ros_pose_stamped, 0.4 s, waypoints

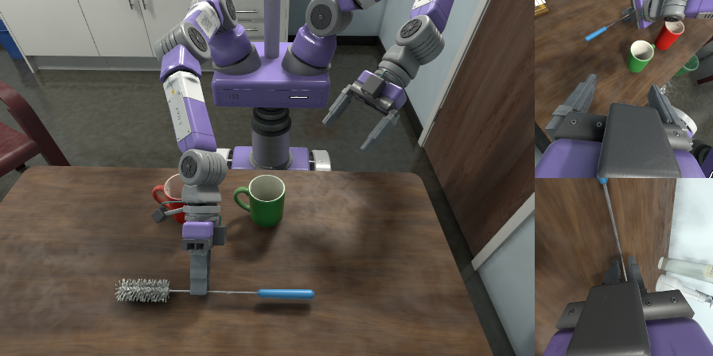R 793 -120 781, 77 1 -64, 64 0 77, 17. L 534 164 944, 49 -58 -65, -77 -64 0, 94. Camera 1063 15 1369, -68 -2 -73, -3 100 0
right_pose: {position: {x: 0.7927, y: -0.1197, z: 0.7807}, orientation: {x: 0.639, y: 0.643, z: 0.301, w: 0.298}}
right_gripper: {position: 0.0169}
left_pose: {position: {x: 0.5336, y: 0.1643, z: 0.9443}, orientation: {x: 0.823, y: -0.383, z: 0.380, w: 0.178}}
left_gripper: {position: 0.0940}

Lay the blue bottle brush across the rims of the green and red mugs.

right_pose: {position: {x: 0.7983, y: -0.1208, z: 0.7763}, orientation: {x: 0.639, y: 0.643, z: 0.300, w: 0.298}}
right_gripper: {position: 0.0011}
left_pose: {position: {x: 0.5338, y: 0.1646, z: 0.9442}, orientation: {x: 0.823, y: -0.384, z: 0.380, w: 0.178}}
